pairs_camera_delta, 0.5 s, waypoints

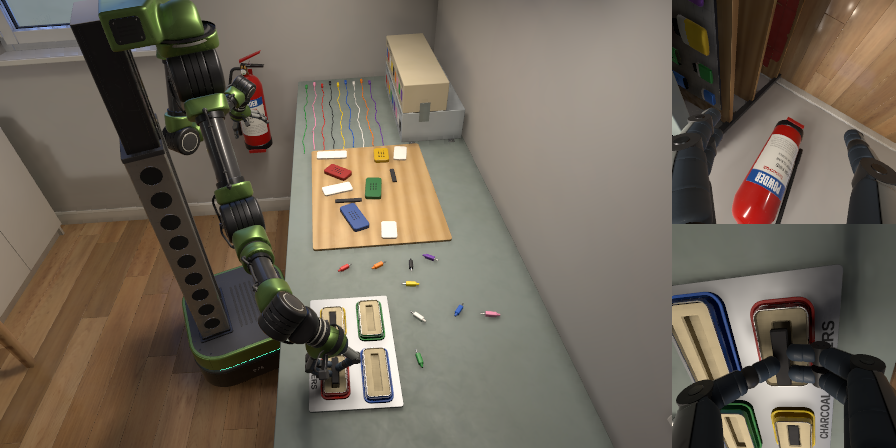R -4 337 1005, 14 73 66, -99 13 7, 6, tips 0 -12 129, 12 11 131, -12 11 131. L -376 -427 1931, 23 35 91, -87 49 3, 126, tips 0 75 145, 12 -74 147, -12 -74 147. Base. Camera 1813, -6 -74 -67

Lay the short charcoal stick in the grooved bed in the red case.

R: position x=+0 y=+8 z=+4 rotation rx=-0.1 ry=+0.0 rz=+0.1 grip=-6 thumb thumb_x=+0 thumb_y=+20 thumb_z=-16 index index_x=+0 index_y=-16 index_z=-10 middle middle_x=+0 middle_y=-16 middle_z=-10 | L: position x=+0 y=+0 z=+0
